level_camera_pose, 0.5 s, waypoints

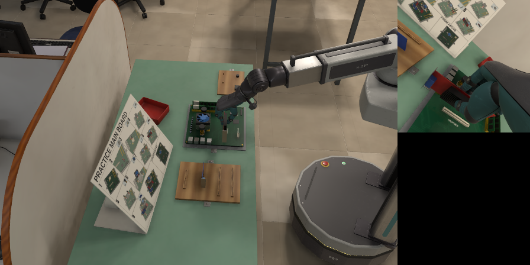R 104 1113 1172, -1 100 0, -100 -1 8, 6, tips 15 36 122, 23 57 122, 6 57 123, -8 28 64, -17 31 56. Base. Camera 1228, 0 71 71, 100 0 0
R526778543499600500400499508006t500500500i500500500m500500500r500500500l500500500 B500500500

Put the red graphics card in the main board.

R528786556501600500400501508000t508544470i495476489m498475484r500500498l500500502
